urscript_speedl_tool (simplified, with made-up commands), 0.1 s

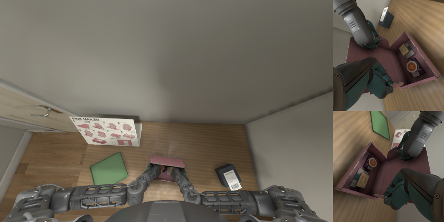R 93 781 -90, 39 86 34, -85 20 48, 0, tips 12 32 123, 20 43 123, 4 49 125, -11 57 120. L -91 781 -64, -29 86 43, -95 -21 -23, 0, tips 13 -32 123, 21 -44 123, 4 -48 124, -10 -56 119. Base. Head 0 69. Camera 952, 0 93 36, 100 0 0

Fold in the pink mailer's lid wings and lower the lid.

right: speedl(in_tool([0.108, -0.027, 0.014, -0.25, -0.94, 0.31]), a=5)
right: rq_move(255)
right: set_thumb([0.000, 0.000, 0.000])
right: set_index([0.000, 0.000, 0.000])
right: set_middle([0.000, 0.000, 0.000])
right: set_ring([0.000, 0.000, 0.000])
left: speedl(in_tool([0.106, 0.020, 0.014, 0.30, -0.90, -0.36]), a=5)
left: rq_move(255)
left: set_thumb([0.000, 0.000, 0.000])
left: set_index([0.000, 0.000, 0.000])
left: set_middle([0.000, 0.000, 0.000])
left: set_ring([0.000, 0.000, 0.000])
set_base([0.000, 0.000, 0.00])
set_head([0.00, 0.00])
